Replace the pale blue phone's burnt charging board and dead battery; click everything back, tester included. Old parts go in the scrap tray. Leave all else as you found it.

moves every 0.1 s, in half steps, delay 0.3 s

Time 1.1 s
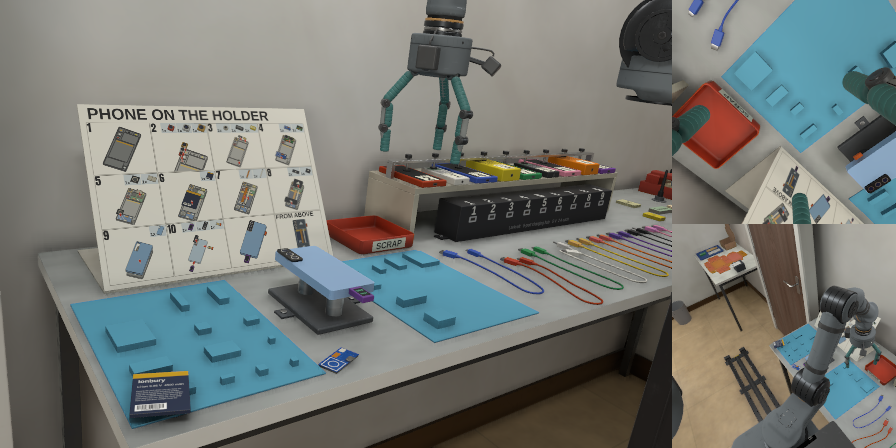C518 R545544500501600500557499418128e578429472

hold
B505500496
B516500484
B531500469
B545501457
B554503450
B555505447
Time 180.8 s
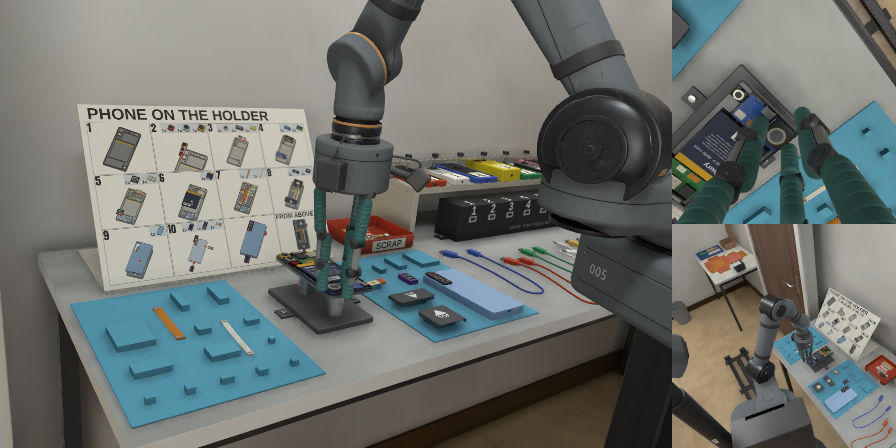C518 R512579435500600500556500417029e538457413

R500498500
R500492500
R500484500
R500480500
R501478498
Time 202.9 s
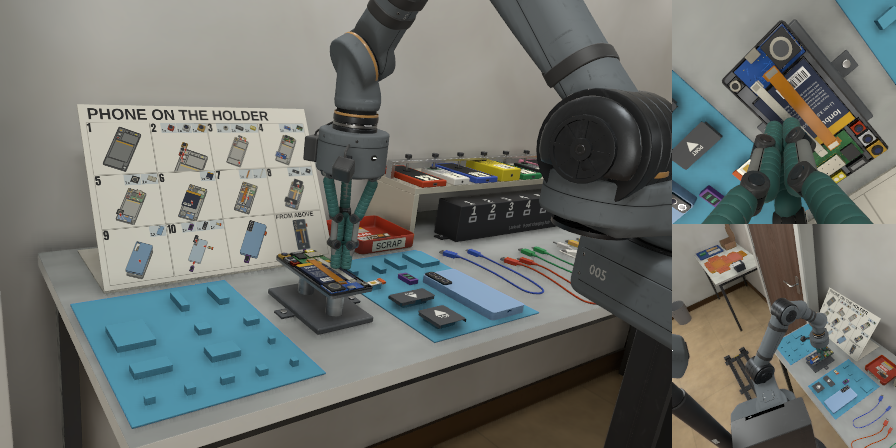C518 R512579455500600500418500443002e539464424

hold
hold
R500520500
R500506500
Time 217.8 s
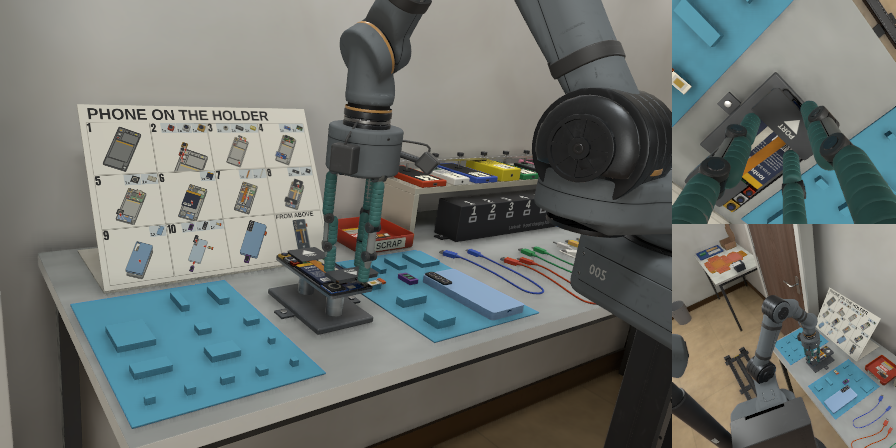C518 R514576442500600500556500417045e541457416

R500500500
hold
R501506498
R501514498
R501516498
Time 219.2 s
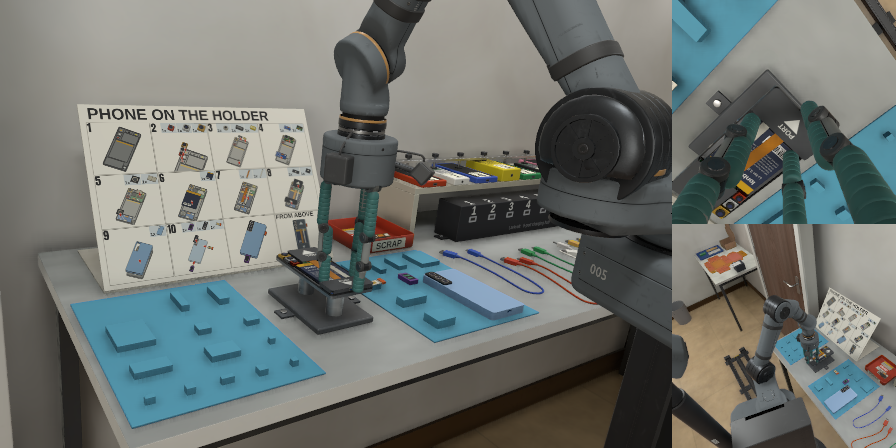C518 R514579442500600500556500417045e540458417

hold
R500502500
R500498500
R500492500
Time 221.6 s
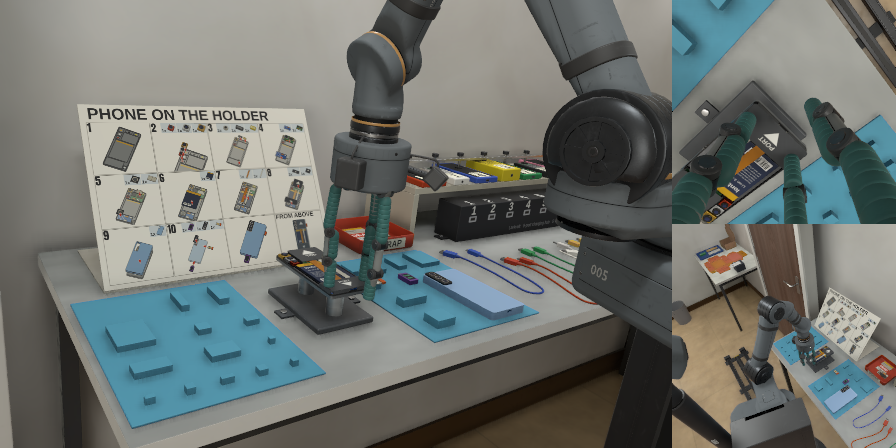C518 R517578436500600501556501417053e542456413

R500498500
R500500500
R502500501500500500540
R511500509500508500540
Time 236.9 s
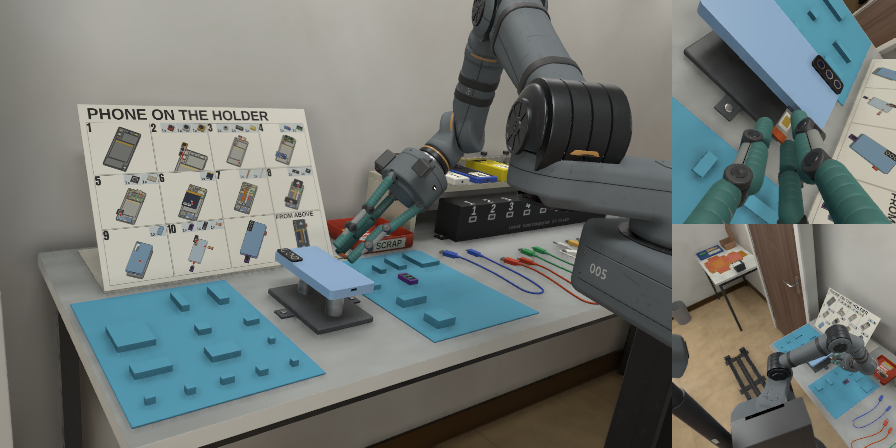C518 R514581473437565458446424464021e563483472

hold
hold
R494500495
R486500489
R481500488
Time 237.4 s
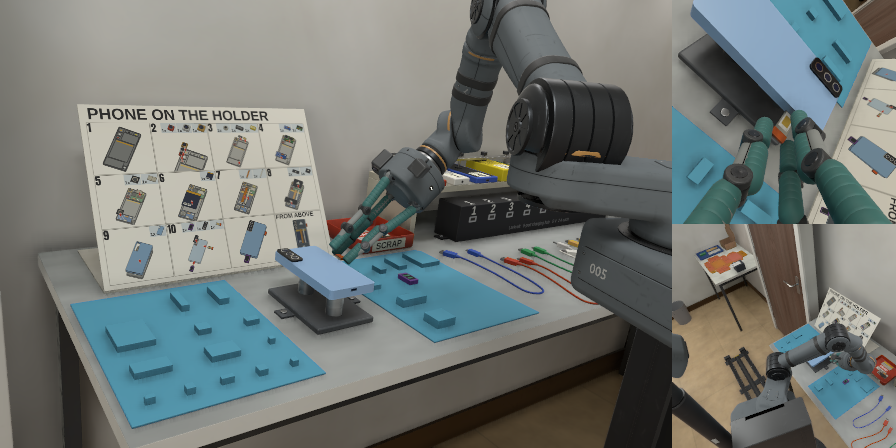C518 R513581472437565458446424463021e562483472

R481500488
R487500490
R494500495497500500507
hold
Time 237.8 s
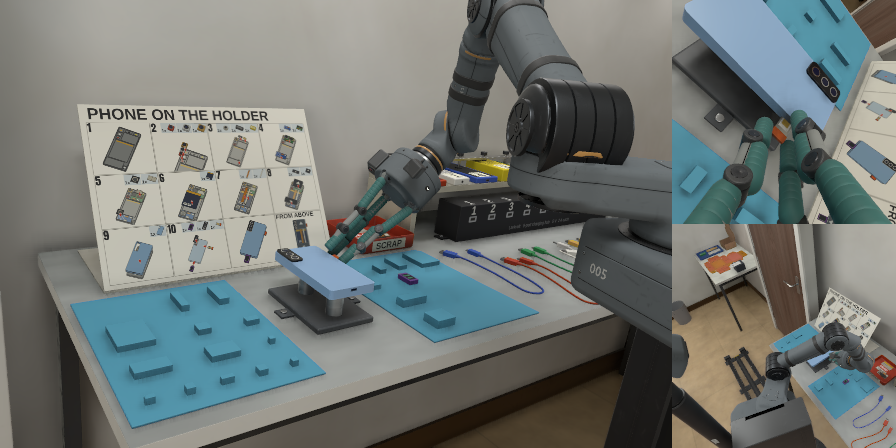C518 R510581470437565458446424463021e560483470

hold
hold
R502498501
R505496504
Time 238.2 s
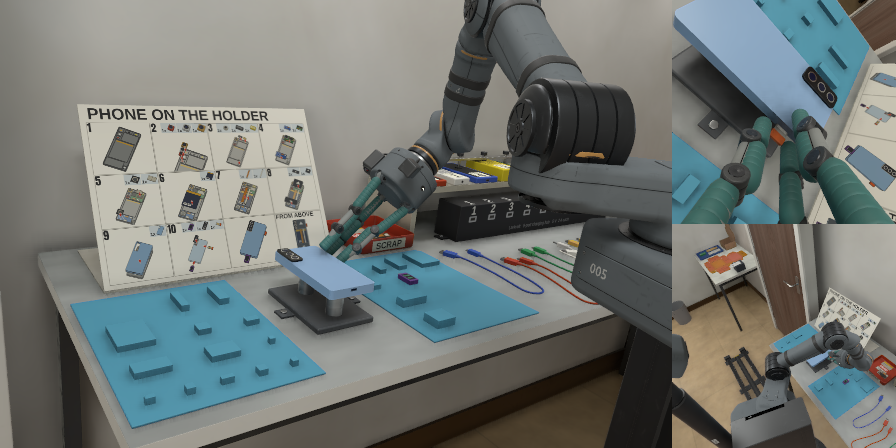C518 R509581469437565457446424464028e559483470

R509492505
R512490507
R511490506
R505494504
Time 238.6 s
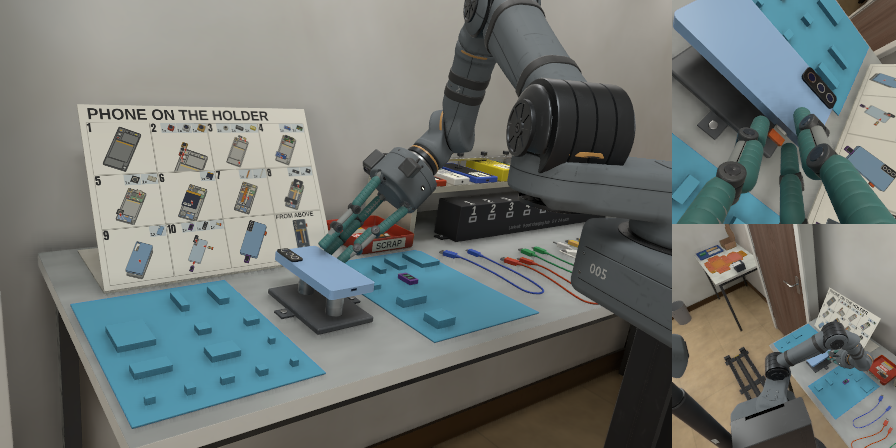C518 R510580470437565457446424464028e560482470

hold
hold
R502504501497500508472
R503508502492500514500
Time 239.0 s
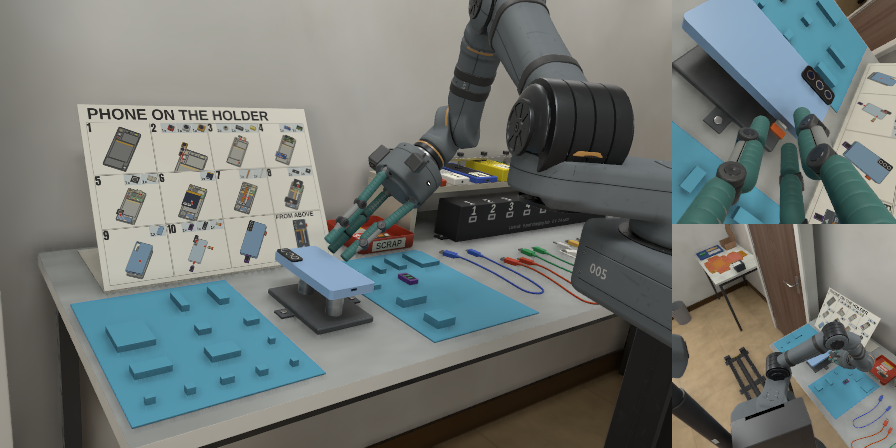C518 R511578471437565457446424464028e561481470

R505512506488500519500
R506516505486498522500
R506514502486500522500
R505510504489500517500
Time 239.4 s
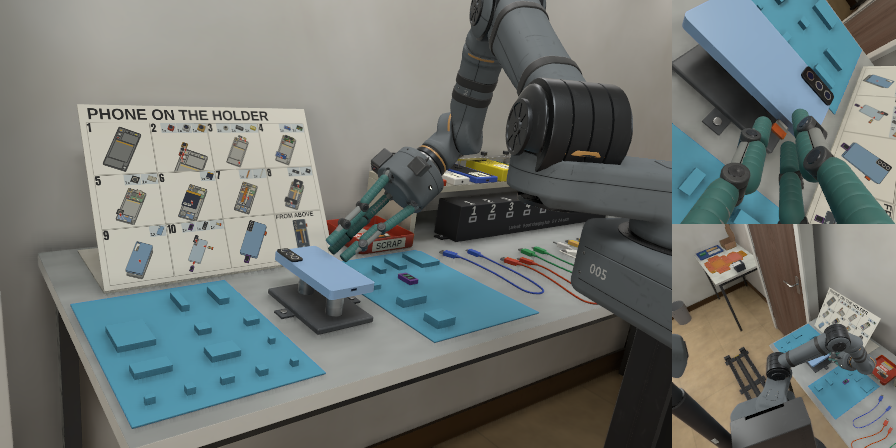C518 R511579471433558454452419467017e564487476

R502504501495500509500
hold
R492500494
R486500492
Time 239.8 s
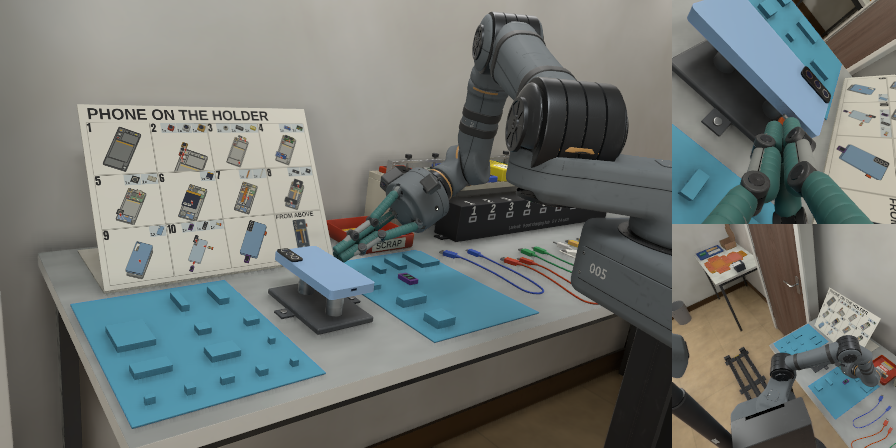C518 R513582472426544449464410475002e568497483

R483500489
R480500487
R477502484
R479500484
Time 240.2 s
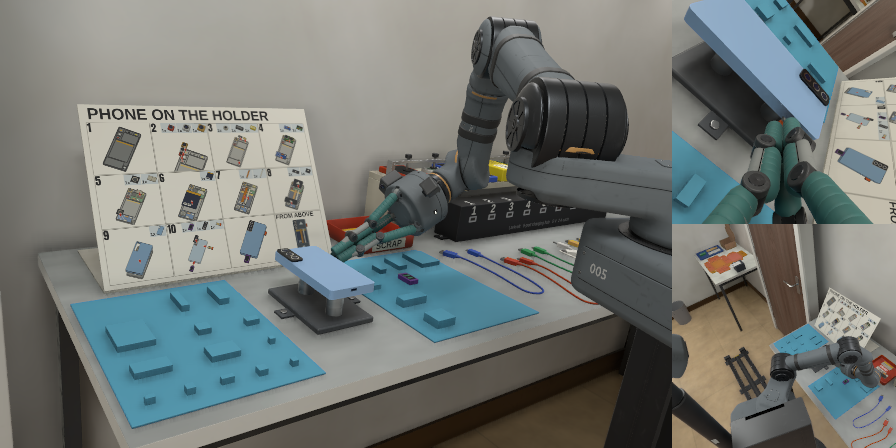C518 R511582471426544450464410475002e567497482

R478500483
R481502485
R490502493
R504502501496500502531
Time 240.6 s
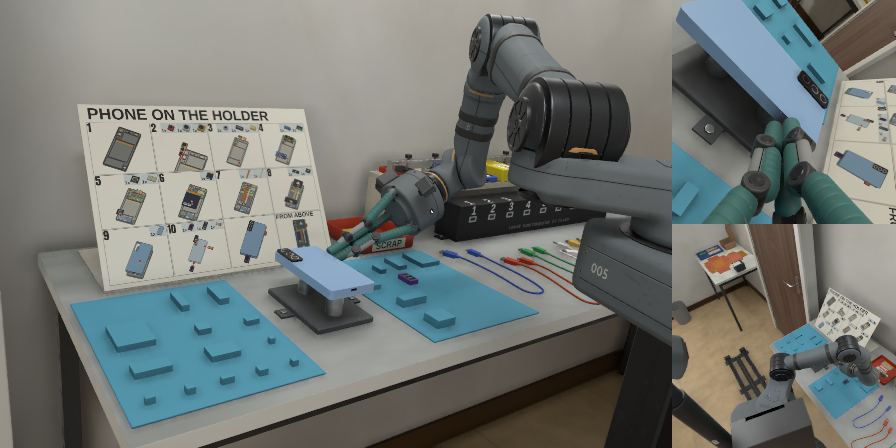C518 R510582470426545450463411474002e565496481

R515502509
R523500516
R519500512
R508500503
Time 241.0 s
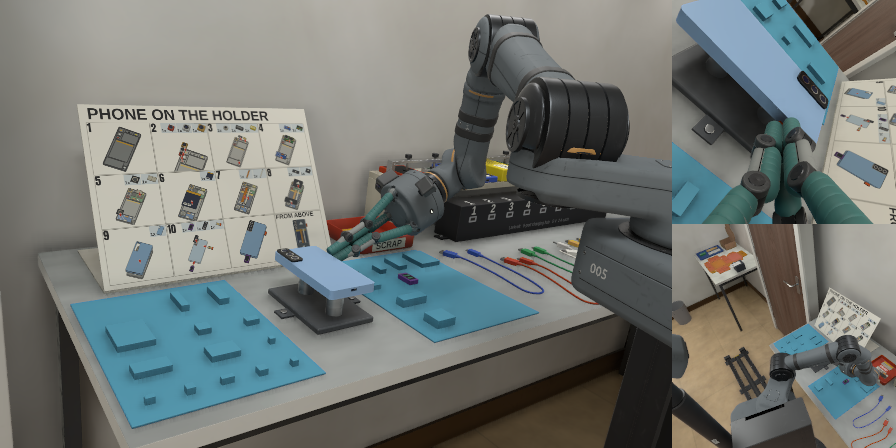C518 R510582471426544449464410475003e567497483

R500500500
hold
hold
hold
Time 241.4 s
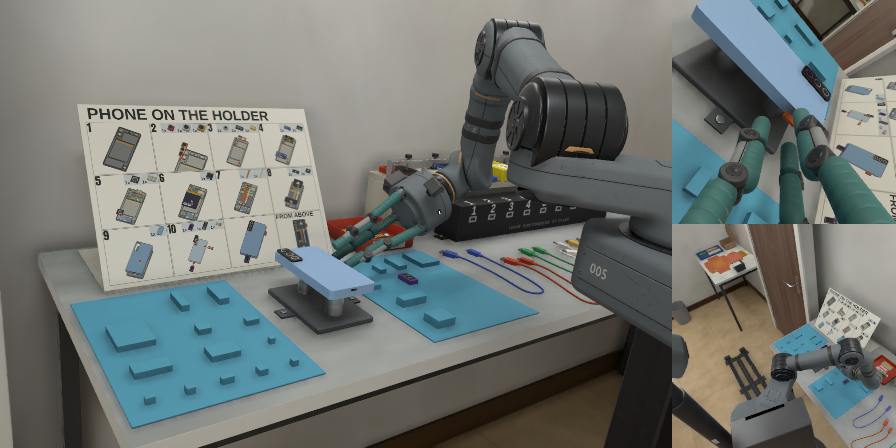C518 R513582473425543449464410476033e569497484

hold
R503498500506498499500
R508496503511494499500
R518500506528486496500
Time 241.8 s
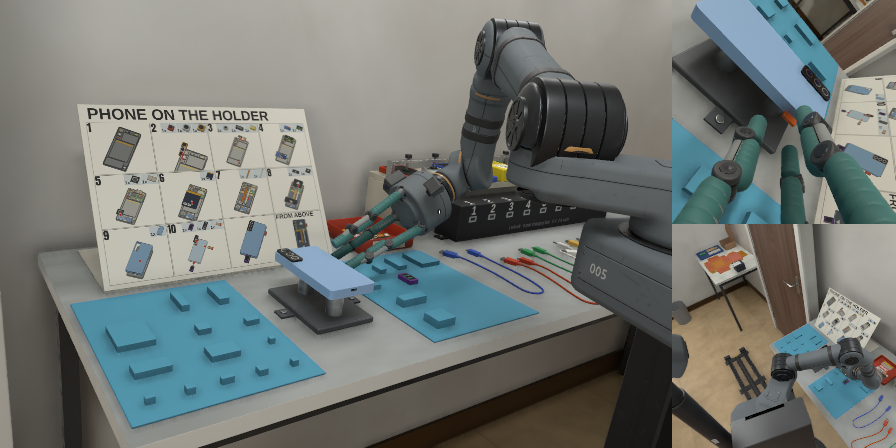C518 R513582473425543449464410476033e569497484

R528506509546478495500
R535510510555472494500
R537510511557466491500
R539510512555462487500
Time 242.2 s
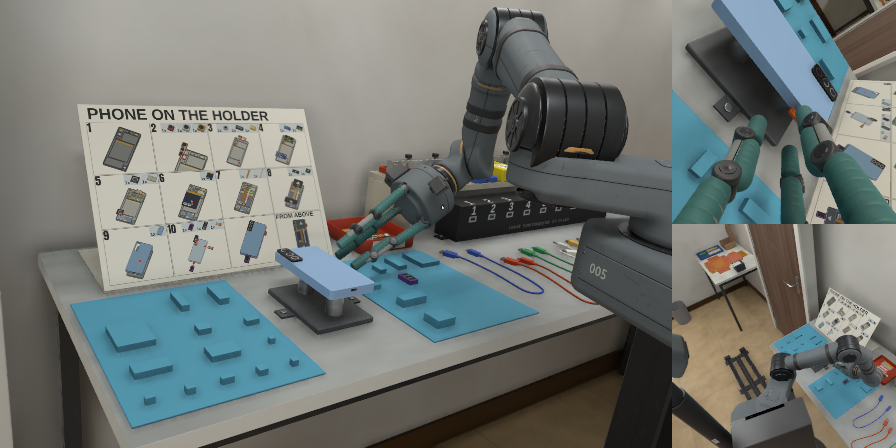C518 R518583474433558454467421449033e568491479

R539510512553460488500
R539512512549458485500
R539510512548454484500
R537510514545452481500
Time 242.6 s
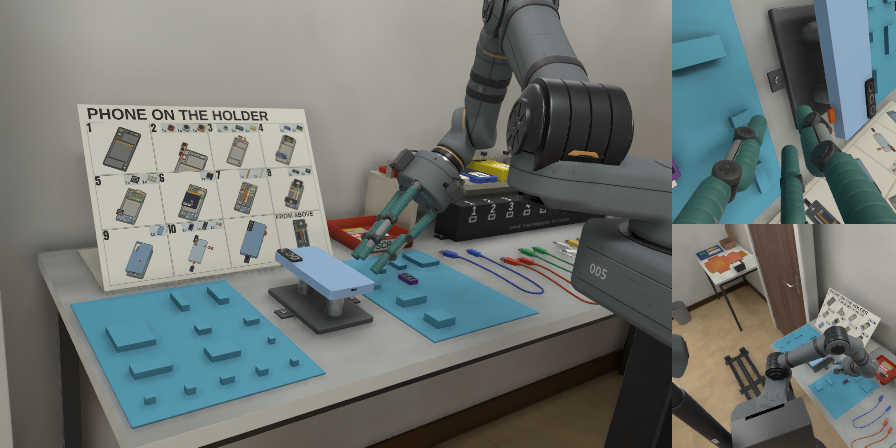C518 R527585477449579466483452414033e566480469

R537510514541450479500
R539508512538448477500
R539508512534448476500
R539510512531448473500
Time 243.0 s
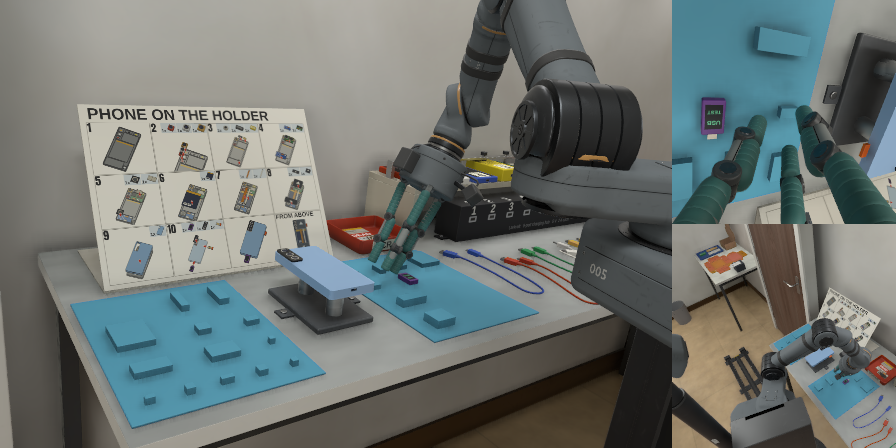C518 R535587480471594481514484402033e561473458

R539510512528450471500
R528506509521460476500
R519504505513472483500
R510502503506486492500
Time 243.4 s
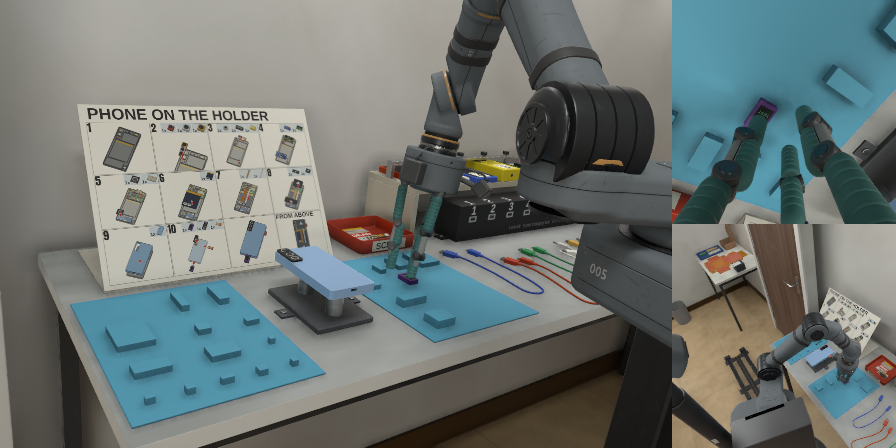C518 R543589483492600495546499411033e556470450

hold
R500502500500500497500
hold
R498500499
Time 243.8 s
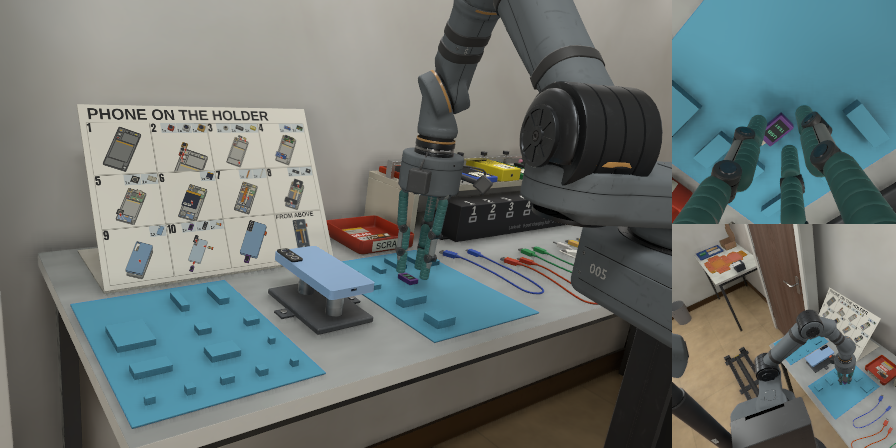C518 R546589484499600500557501418033e555469448

hold
hold
R501500498
hold
hold
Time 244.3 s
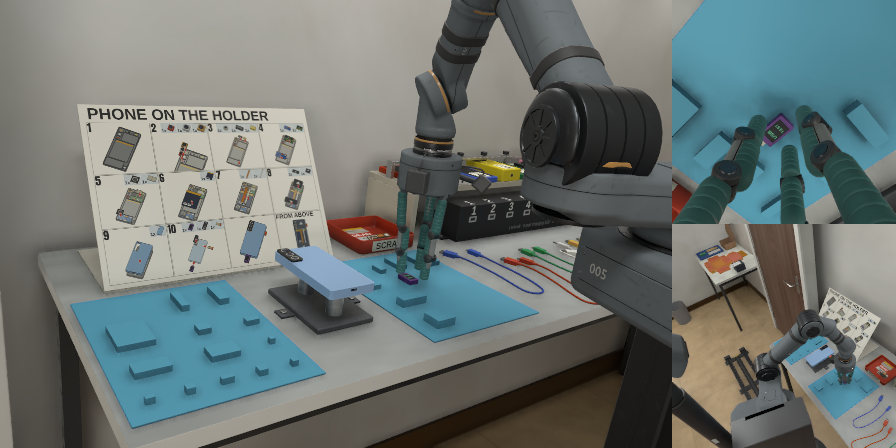C518 R545589483500600500557500418033e554469448

hold
R501512498
R500524497499502502500
R500526497
R499518502
